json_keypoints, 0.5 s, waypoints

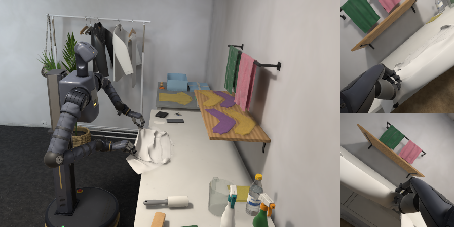R 385 -166 164, 72 8 -69, 69 7 72, 0, tips 17 51 119, 23 63 127, 2 54 124, -13 51 122, -28 53 109. L 392 234 169, 35 -4 -94, -93 9 -35, 0, tips 17 -51 120, 23 -61 127, 2 -53 124, -12 -50 121, -28 -52 109. Base. Camera 565 -1775 1042, 2 94 -35, 100 0 6
{"right": {"points": [298.6, -175.4, 247.1, 377.9, -166.7, 156.9, 391.7, -165.2, 171.3], "thumb": [16.6, 50.8, 119.4], "index": [22.8, 62.9, 126.6], "middle": [2.0, 54.0, 123.8], "ring": [-12.7, 51.2, 121.9], "little": [-27.7, 53.2, 108.9]}, "left": {"points": [350.8, 238.7, 281.8, 383.0, 235.4, 165.8, 401.6, 233.5, 172.8], "thumb": [16.9, -50.7, 119.6], "index": [23.0, -61.2, 126.6], "middle": [2.2, -53.2, 124.1], "ring": [-12.0, -50.4, 121.1], "little": [-27.5, -52.2, 109.4]}, "base": [0.0, 0.0, 0.000]}

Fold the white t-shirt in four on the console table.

{"right": {"points": [356.0, -174.6, 312.7, 417.5, -168.1, 209.4, 433.7, -166.4, 221.1], "thumb": [21.2, 79.7, 99.4], "index": [19.5, 32.1, 112.5], "middle": [4.4, 43.5, 118.8], "ring": [-12.7, 51.7, 121.9]}, "left": {"points": [379.9, 240.0, 332.1, 411.7, 236.7, 216.0, 430.4, 234.8, 222.9], "thumb": [21.0, -79.7, 99.5], "index": [18.9, -31.1, 112.4], "middle": [4.4, -43.2, 118.3], "ring": [-12.0, -49.4, 121.1]}, "base": [0.2, 0.0, 0.000]}
